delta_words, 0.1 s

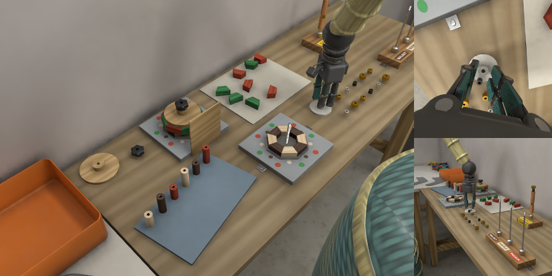R 352 817 973, 1 100 1, -18 -1 98, 29. Camera 865, -2 71 70, 100 2 0

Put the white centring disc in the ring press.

R left 1 down 2 tipaway 0
